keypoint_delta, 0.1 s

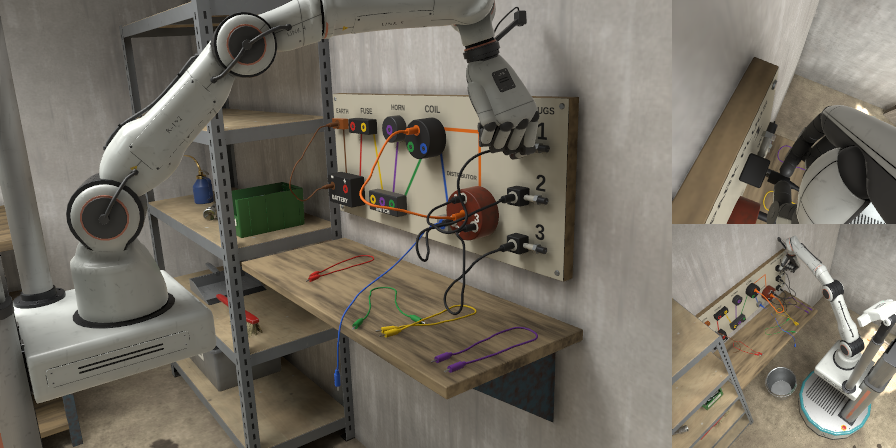R 319 195 1199, 0 84 55, 41 50 -76, 0, tips 24 50 155, 26 79 157, 9 64 89, -14 62 79, -31 60 72. Base. Camera 1315, -2 26 97, 100 7 0

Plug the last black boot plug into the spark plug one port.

R506500505499501500499501500t505526486i505477485m500500499r500500500l500501499 B500500500
